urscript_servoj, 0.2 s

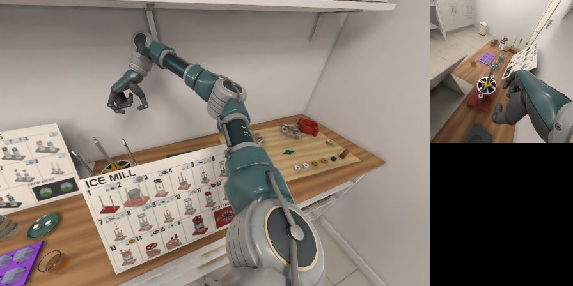R joints 105 55 -83 56 126 -97 -38, 567 -325 321, -24 19 -95, 58 81 2, 23, tips 17 21 107, 17 73 108, 6 44 74, -10 40 66, -22 39 59. Torso joints 635. Base. Head -60 40. Camera 96 -79 566, 38 -66 -65, -87 -50 0
servoj([1.8296, 0.9680, -1.4462, 0.9816, 2.2033, -1.6847, -0.6644])
rq_move(194)
set_thumb([0.017, 0.021, 0.107])
set_index([0.017, 0.073, 0.108])
set_middle([0.006, 0.044, 0.074])
set_ring([-0.010, 0.040, 0.066])
set_little([-0.022, 0.039, 0.059])
set_torso([0.635])
set_base([0.000, 0.000, 0.0000])
set_head([-1.0503, 0.7008])

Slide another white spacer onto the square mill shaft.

set_middle([0.006, 0.044, 0.075])
set_little([-0.021, 0.039, 0.060])
set_base([0.008, 0.011, -0.1049])
